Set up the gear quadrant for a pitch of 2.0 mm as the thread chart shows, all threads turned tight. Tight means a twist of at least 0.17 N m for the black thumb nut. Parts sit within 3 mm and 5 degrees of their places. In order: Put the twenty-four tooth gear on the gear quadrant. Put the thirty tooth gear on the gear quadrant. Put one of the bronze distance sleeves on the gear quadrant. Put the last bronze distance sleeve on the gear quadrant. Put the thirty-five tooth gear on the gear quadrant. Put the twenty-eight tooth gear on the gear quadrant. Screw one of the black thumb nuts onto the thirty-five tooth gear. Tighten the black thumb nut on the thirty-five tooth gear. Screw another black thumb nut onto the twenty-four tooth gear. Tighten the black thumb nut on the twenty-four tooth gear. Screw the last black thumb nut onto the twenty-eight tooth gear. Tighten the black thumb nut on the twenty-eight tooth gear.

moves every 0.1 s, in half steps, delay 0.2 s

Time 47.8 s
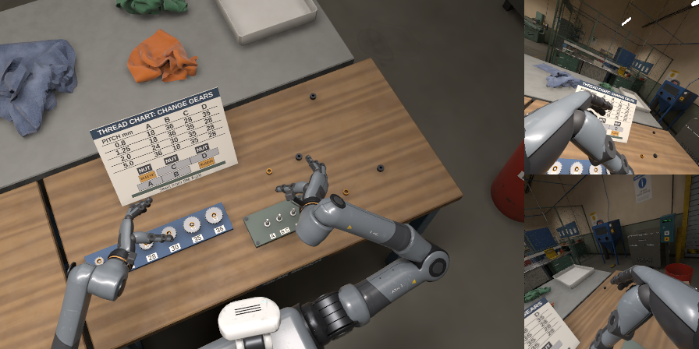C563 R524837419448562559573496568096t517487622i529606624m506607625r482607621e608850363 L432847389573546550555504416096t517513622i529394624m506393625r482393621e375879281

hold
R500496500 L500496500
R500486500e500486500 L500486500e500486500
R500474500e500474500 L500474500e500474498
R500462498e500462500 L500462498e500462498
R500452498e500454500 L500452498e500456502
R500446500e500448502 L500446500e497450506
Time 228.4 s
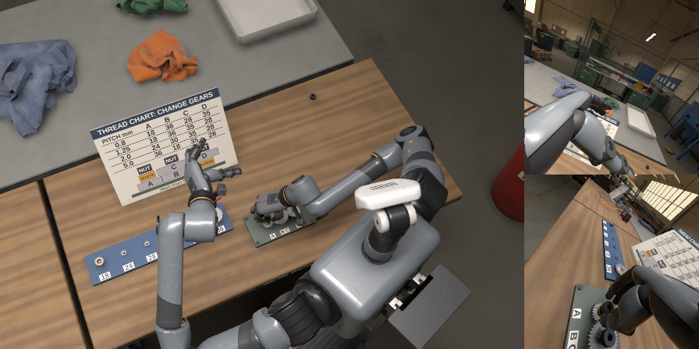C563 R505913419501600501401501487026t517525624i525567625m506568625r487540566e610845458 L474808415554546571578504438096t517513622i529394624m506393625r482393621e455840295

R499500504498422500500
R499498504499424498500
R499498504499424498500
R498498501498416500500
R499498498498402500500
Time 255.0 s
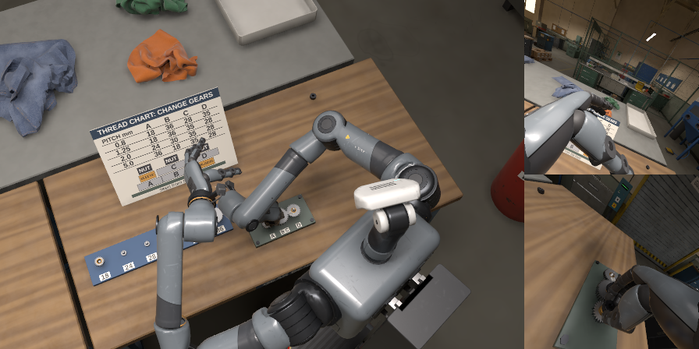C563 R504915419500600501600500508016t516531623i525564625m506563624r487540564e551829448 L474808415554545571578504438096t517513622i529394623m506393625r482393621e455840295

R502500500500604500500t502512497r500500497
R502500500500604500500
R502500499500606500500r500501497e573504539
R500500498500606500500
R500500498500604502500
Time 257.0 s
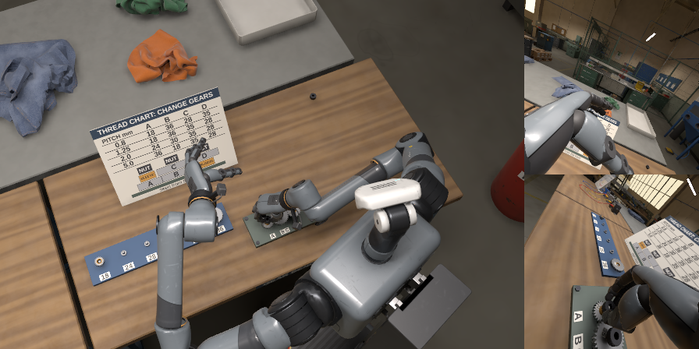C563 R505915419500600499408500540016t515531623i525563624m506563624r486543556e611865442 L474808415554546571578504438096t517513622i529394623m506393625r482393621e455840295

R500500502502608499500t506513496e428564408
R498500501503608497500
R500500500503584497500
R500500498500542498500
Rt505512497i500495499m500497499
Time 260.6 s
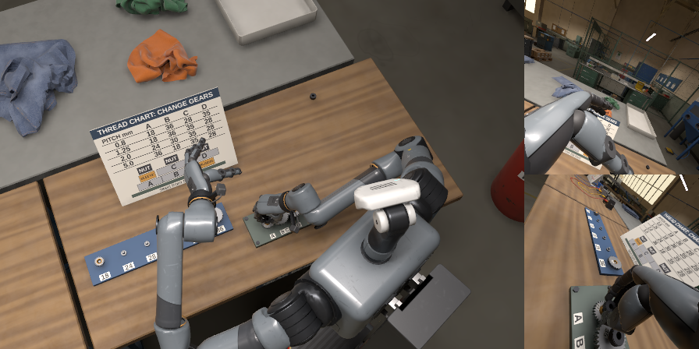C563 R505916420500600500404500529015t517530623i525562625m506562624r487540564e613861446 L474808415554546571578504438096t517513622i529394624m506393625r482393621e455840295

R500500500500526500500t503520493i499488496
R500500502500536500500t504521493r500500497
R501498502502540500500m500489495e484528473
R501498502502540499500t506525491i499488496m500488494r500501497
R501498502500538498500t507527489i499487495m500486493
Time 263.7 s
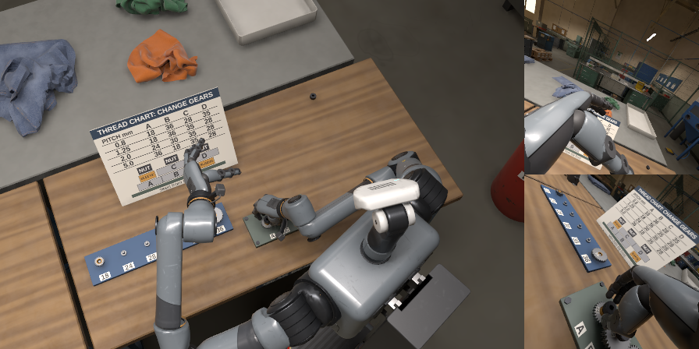C563 R504916419501600501416500554028t516525623i526569625m506570624r487540563e610867441 L474808415554545571578504438096t517513622i529394623m506393625r482393621e455840295

R500500500498496500500t501500500 L500500500
hold
L499500498
L500500500
R500500498t500503500i500498500m500498500
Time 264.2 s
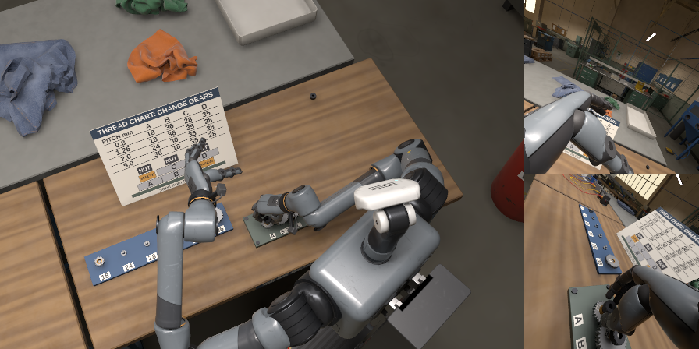C563 R505916419500600500406500534026t517526624i525568625m506568624r487540566e613862445 L474808415554545571578504438096t517513622i529394623m506393625r482393621e454840295

Rt500505500i500495500m500496500
R499500498m500496500
Rt500505500i500495500m500496500
R498500500500502500500t500499500i500495500m500495500
Rt501506498i500498499m500498499
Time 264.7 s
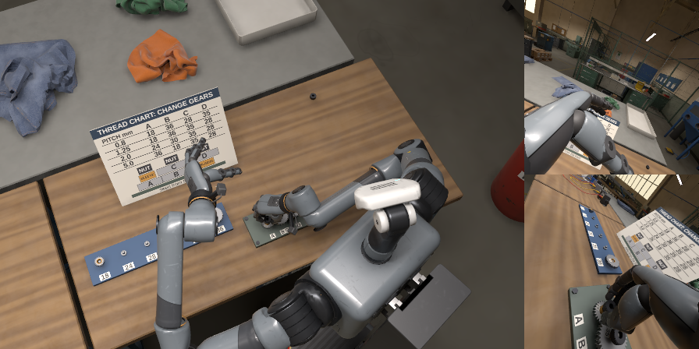C563 R505916419500600500406500534020t517529624i525564625m506565624r487540566e612862445 L474808415554546571578504438096t517513622i529394623m506393625r482393621e454840295

R500502500500502500500t502517494i500494497m500494497r500500498
Rt503528490i499489496m500490495r500500497
R500500500500504500500t503529489i499488496m500488495
R500498500500508500500t503527490i499488496r500500497
R498498500500512500500r500500497
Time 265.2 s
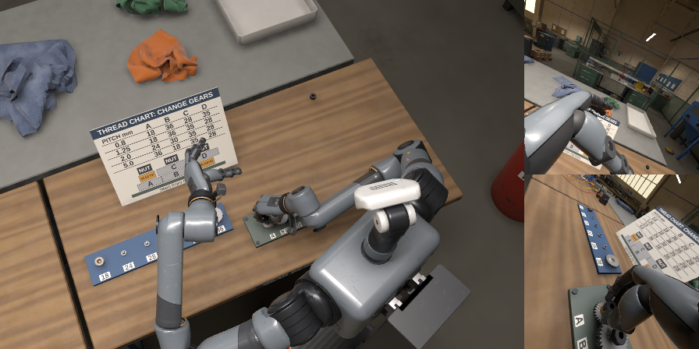C563 R505916419500600500407500536015t517531623i525562624m506563624r487540564e612863445 L474808415554546571578504438096t517513622i529394623m506393625r482393621e454840295

R498498501502522500500e491514487
R500498502502532500500r500500497
R500500502500538500500
R499500504500540500500
R501498504500540500500t507527489m500487494r500501498
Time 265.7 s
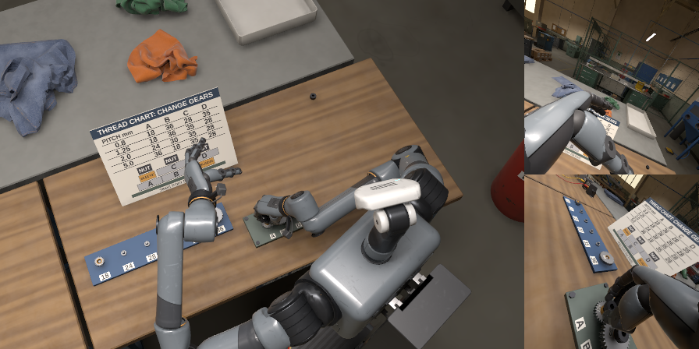C563 R505916419500600500414500551015t515531623i525561624m506564624r487540561e611866441 L474808415554546571578504438096t517513622i529394623m506393625r482393621e454840295

R501498504500540500500
R501498504502540499500e474522471
R501498504502540499500t510527489r500501499
R501498502500540500500
R501498502500540500500t512527489r500501499
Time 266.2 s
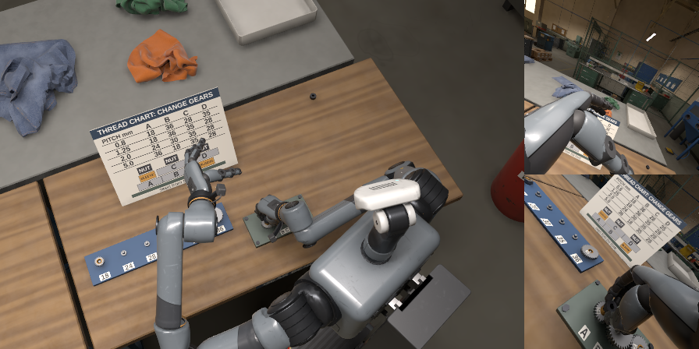C563 R505916419500600500441500581014t511532623i525561624m506563624r487541558e604874431 L474808415554545571578504438096t517513622i529394623m506393625r482393621e455840295

R501498502502536499500
R501498502502530499500
R498498500500518500500t512527489i499487495m500492496
hold
hold
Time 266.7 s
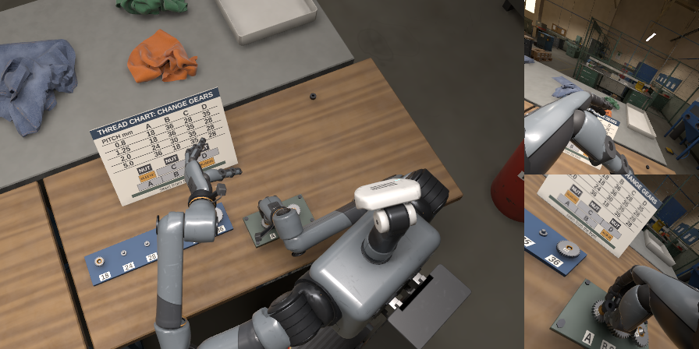C563 R505916420500600500467500594013t512532623i525563624m506560623r486542557e600878424 L474808415554546571578504438096t517513622i529394624m506393625r482393621e455840295

R496498499500498500500t510521493i499489497m500495498
R496498499500494500500t503507498i500496499m500498499
R496498499500488502500t500499500i500501500m500501500e504494517
R497498497498480501500t500499500i500501500m500501500
R497500497498460500500t501499500i500502500m500502500
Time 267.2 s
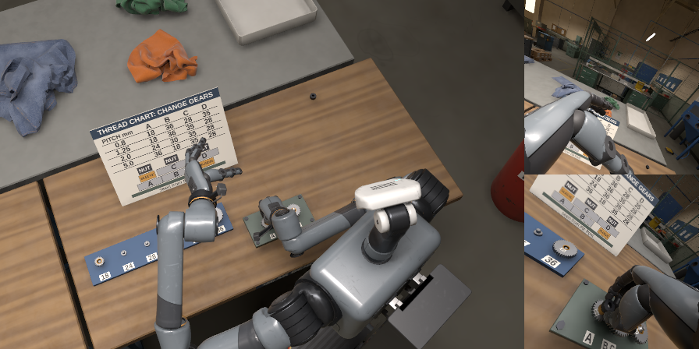C563 R506916420500600501467500594015t512531623i525564624m506560623r486542557e600878425 L474808415554546571578504438096t517513622i529394623m506393625r482393621e455840295

R499500498500440500500t501499500i500502500m500502500
R500500498500430500500t501497500i500503500m500503500e544456563
R502500499498426500500i500501500m500503500
R502500500498426500500
R500500500498430501500t501499500r500499502
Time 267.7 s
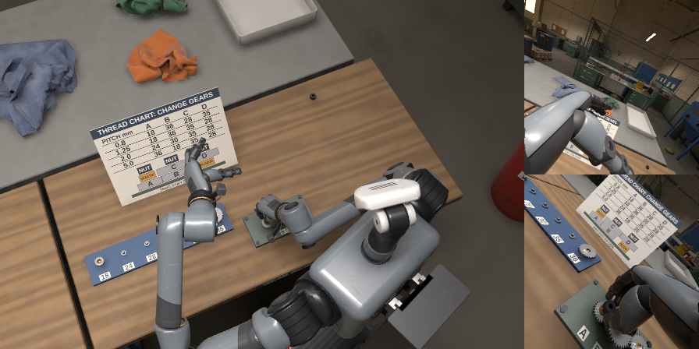C563 R505916419500600501432499573021t513528623i525566624m506564623r486542557e607872435 L474808415554546571578504438096t517513622i529394623m506393625r482393621e454840295

R500500500498456501500t502499500m500501501r500499505e515460537
Rt503499500i500501500m500501501r500498506
Rm500501501r500498506
Rr500499505
R500500500500500500500t501502500i500498500m500498500r500500504
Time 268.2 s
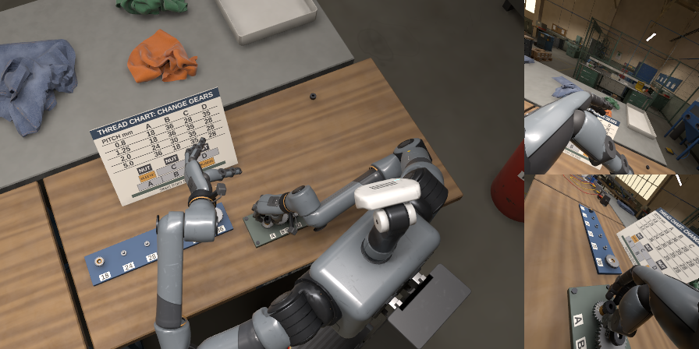C563 R505916420500600500406500534025t515526623i525567624m506567624r487541561e612861446 L474808416554546571578504438096t517513622i529394623m506393625r482393621e455840295

R500500500t501504500i500496500m500496500
R500500498
R499500498500502500500t501503500i500496500m500496500
Rt500498500i500496500m500501500
Ri500495500m500501500
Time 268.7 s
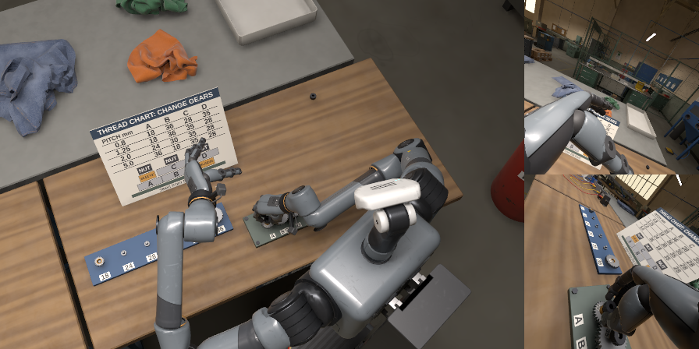C563 R505916419500600500406500534020t516528623i525564624m506564624r487540567e612862445 L474808415554546571578504438096t517513622i529394623m506393625r482393621e455840295

R500500500500502500500t501500500i500500499m500499500
R502500500t501511498i500496498m500494498r500500499
R502500500500504500500t502517496i499493497m500492497r500500497
R502500500500508500500t501514497i499494499
R500500500500512500500t501515496i499492498m500492497r500500497
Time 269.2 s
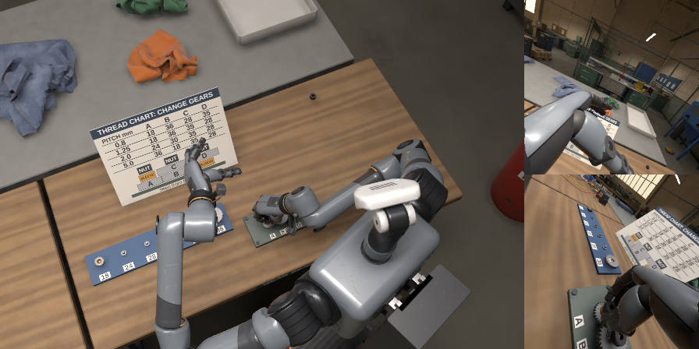C563 R505916419500600500407500536017t517529623i525562624m506563624r487540566e612862445 L474808415554545571578504438096t517513622i529394623m506393625r482393621e455840295

R500500500500522500500t502517495i499491497m500490496r500500497
R500500502500532500500r500500497
R501500502500538500500r500500497
R501498502502540499500t504520493i499492497m500489495r500500497e480526472
R501498502502540499500t505522492i499490497m500487495
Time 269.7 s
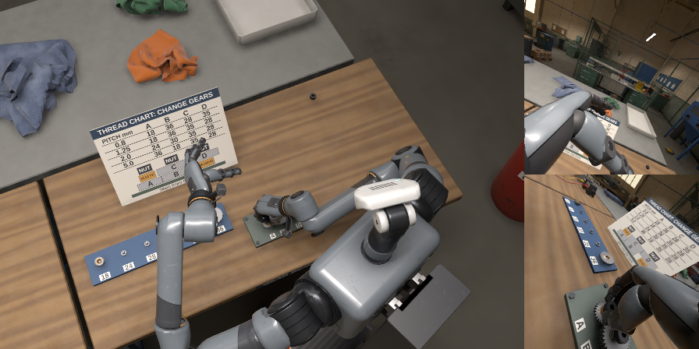C563 R505916419500600499416500554015t515530623i525560624m506563624r487540561e610868439 L474808415554546571578504438096t517513622i529394623m506393625r482393621e455840295

R503500505500540500500t506525491i499489496m500486494r500501498
R503498505500540500500r500501498
R505498505502540500500
R503500503502540499500r500501499
R503500503500540498500e470520470
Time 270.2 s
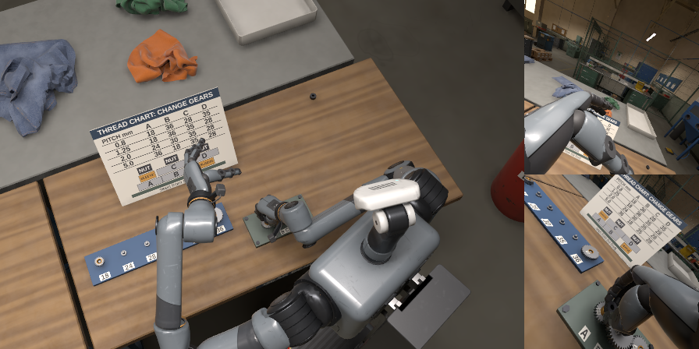C563 R504916419500600500440500580015t513530623i525560624m506563624r487541558e604875431 L474808415554545571578504438096t517513622i529394623m506393625r482393621e455840295

R505498503500536500500t509525490r500501499
R507498504500530500500
R507500504500518498500
hold
Ri499492497m500484493
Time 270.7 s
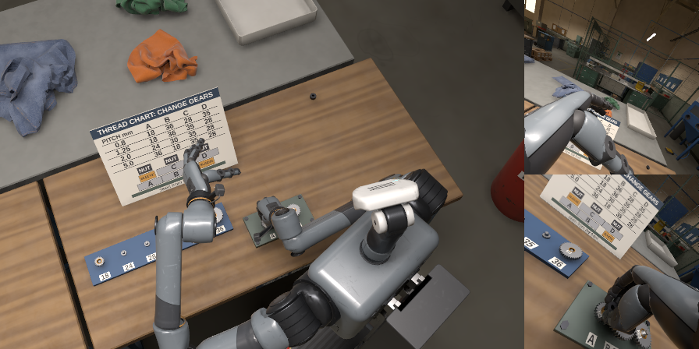C563 R504916419499600499467500594013t516531623i525558623m506564625r486542556e599879424 L474808415554545571578504438096t517513622i529394623m506393625r482393621e455840295

Rt501521492m500483492
Rt500515495i500495498m500487495
Rt500505499i500498500m500496499
R510498502500498500500t500499500i500501500m500501500
R510500501500490500500t500499500i500501500m500501500
R510500502500480500500t500499500i500502500m500502500
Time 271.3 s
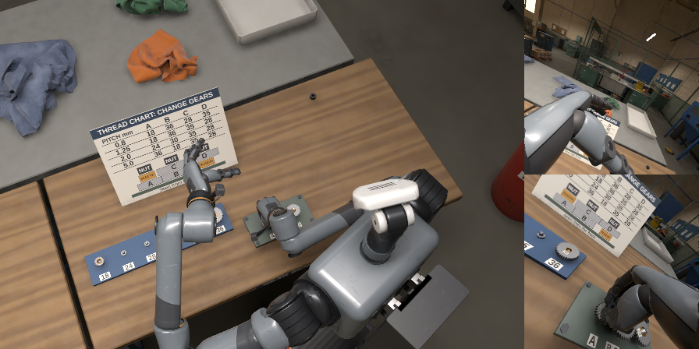C563 R504915419500600500468500595013t521532622i525558624m506565625r486542556e598879424 L474808415554545571578504438096t517513622i529394623m506393625r482393621e455840295

R510500502500460498500t499498500i500502500m500502500
R508500502500440498500t499497499i500502499m500503499e541466558
R505502503500430500500m500501499e545454567
R503502503498426501500
R504500501498424500500
